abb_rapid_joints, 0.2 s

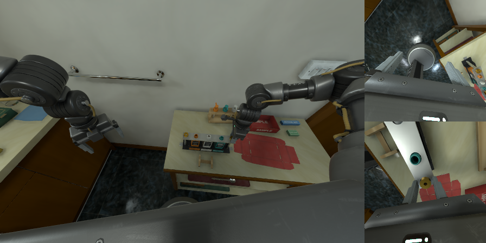R joints 95 47 -122 117 -63 -9 -93, 433 -333 951, 0 0 -100, 93 -36 0, 36. L joints 118 39 -118 134 -69 9 -150, 401 261 1103, 0 0 -100, 47 -88 0, 110. Torso joints 849. Camera 125 -10 1538, 61 -8 -79, -13 -99 0
T_ROB_R: MoveAbsJ [95.3,47.4,-121.9,116.7,-63.3,-9.1,-92.7], vmax, fine, tool0;
T_ROB_R: g_MoveTo 36.1;
T_ROB_L: MoveAbsJ [117.7,39.3,-117.6,134.4,-68.7,8.8,-150.2], vmax, fine, tool0;
T_ROB_L: g_MoveTo 110.0;
Set_torso [849.3];

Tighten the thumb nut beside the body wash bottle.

T_ROB_R: MoveAbsJ [95.5,47.1,-122.1,116.3,-63.3,-8.4,-104.2], vmax, fine, tool0;
T_ROB_R: g_MoveTo 12.1;
